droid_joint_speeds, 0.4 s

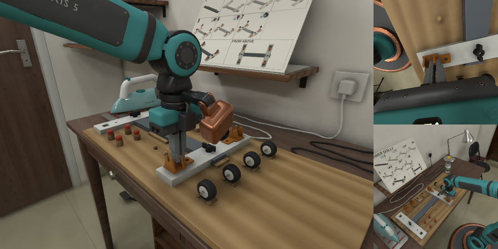R joints -14 -17 130 0 67 83, 444 96 827, 0 0 -100, 93 37 0, 4. Camera 315 -322 1084, 32 87 -38, 94 -35 -2

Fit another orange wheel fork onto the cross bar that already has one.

[0.00, 0.00, 0.01, 0.00, -0.01, 0.00, 1.00]
